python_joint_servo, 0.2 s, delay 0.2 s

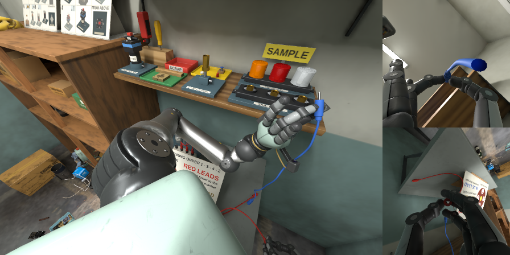R joints 12 36 -32 124 -70 -19 -39, 361 -2 198, 5 74 -67, -99 15 8, 9, tips 0 -12 145, 23 -1 146, 0 15 147, -23 -3 144. L joints 45 55 -80 129 70 39 10, 395 144 669, 3 -36 93, 99 -9 -6, 6, tips 0 14 130, 23 -89 140, 0 -9 132, -23 -78 145. Torso joints 939. Base. Head 61 43. Camera 94 73 810, 35 64 -68, 88 -48 0
right.servo_j([0.213, 0.633, -0.553, 2.169, -1.229, -0.337, -0.685])
right.gripper.move(0.009)
right.move_thumb(0.000, -0.012, 0.145)
right.move_index(0.023, -0.001, 0.146)
right.move_middle(0.000, 0.015, 0.147)
right.move_ring(-0.023, -0.003, 0.144)
left.servo_j([0.788, 0.965, -1.399, 2.259, 1.226, 0.689, 0.170])
left.gripper.move(0.006)
left.move_thumb(0.000, 0.014, 0.130)
left.move_index(0.023, -0.089, 0.140)
left.move_middle(0.000, -0.009, 0.132)
left.move_ring(-0.023, -0.078, 0.145)
torso.move(0.939)
base.move(0.000, 0.000, 0.000)
head.move(1.067, 0.752)

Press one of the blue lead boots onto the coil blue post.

right.servo_j([0.213, 0.632, -0.554, 2.168, -1.228, -0.337, -0.686])
right.gripper.move(0.000)
right.move_thumb(0.000, -0.004, 0.142)
right.move_index(0.023, -0.002, 0.145)
right.move_middle(0.000, 0.001, 0.142)
left.gripper.move(0.000)
left.move_thumb(0.000, -0.005, 0.116)
left.move_index(0.023, -0.089, 0.141)
left.move_middle(0.000, 0.017, 0.113)
left.move_ring(-0.023, -0.077, 0.145)
head.move(1.065, 0.751)
